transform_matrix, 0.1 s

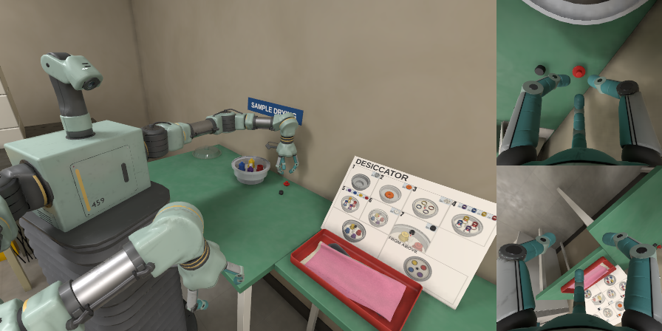R 489 -30 136, -1 39 -92, -1 92 39, 80, tips 0 -48 147, 41 24 147, -42 24 147. L 389 683 87, 3 8 -100, -63 77 4, 32, tips 0 24 146, 21 -12 146, -21 -12 146. Base. Camera 725 -332 616, -42 79 -44, 87 48 3
right matrix: -1.000 -0.005 -0.006 0.489 -0.007 0.920 0.393 -0.030 0.004 0.393 -0.920 0.136; gripper: 0.080; thumb: 0.000 -0.048 0.147; index: 0.041 0.024 0.147; middle: -0.042 0.024 0.147
left matrix: -0.774 -0.632 0.030 0.389 -0.629 0.773 0.081 0.683 -0.074 0.044 -0.996 0.087; gripper: 0.032; thumb: 0.000 0.024 0.146; index: 0.021 -0.012 0.146; middle: -0.021 -0.012 0.146
base: 0.000 0.000 0.000

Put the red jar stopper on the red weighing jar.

right matrix: -1.000 -0.005 -0.007 0.489 -0.007 0.919 0.393 -0.030 0.004 0.393 -0.919 0.136; thumb: 0.000 -0.049 0.147; index: 0.042 0.024 0.147
left matrix: -0.775 -0.632 0.031 0.394 -0.628 0.774 0.082 0.684 -0.076 0.044 -0.996 0.070; middle: -0.020 -0.011 0.146
